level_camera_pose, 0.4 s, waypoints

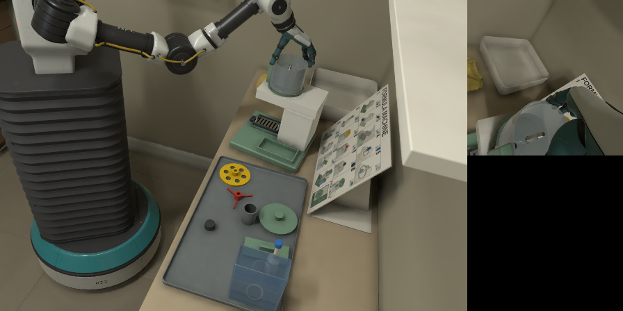R 247 570 1100, -1 100 1, 95 1 30, 96, tips 15 -16 121, 21 106 124, 4 106 126, -12 103 122, -28 100 104. Base. Camera 1633, 7 67 74, 99 -11 0
R562642525499600501595501530096t500500500i500500500m500500500r500500500l500500500 B500500500

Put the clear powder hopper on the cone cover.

R562643525498600501595501530096t500491495i500510493m500511493r500513494l499512492
